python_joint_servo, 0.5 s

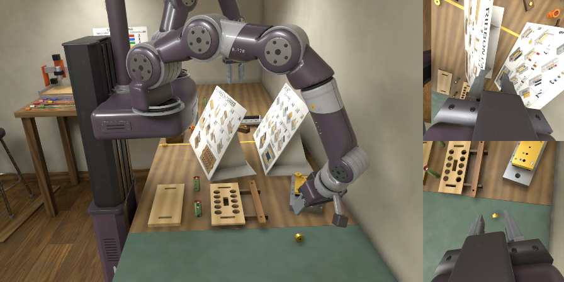R joints 25 67 18 70 31 55 -157, 434 -263 985, -17 54 -82, 96 30 -1, 45. L joints 35 20 2 132 0 26 67, 302 360 1188, -1 0 -100, 98 21 -1, 37. Torso joints 933. Base. Camera 188 -994 1488, 0 92 -39, 100 -2 -3
right.servo_j([0.444, 1.172, 0.306, 1.220, 0.535, 0.959, -2.739])
right.gripper.move(0.045)
left.servo_j([0.618, 0.347, 0.036, 2.306, -0.003, 0.457, 1.163])
left.gripper.move(0.037)
torso.move(0.933)
base.move(0.000, 0.000, 0.000)

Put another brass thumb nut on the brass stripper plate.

right.servo_j([0.442, 1.392, 0.287, 1.040, 0.553, 0.939, -2.755])
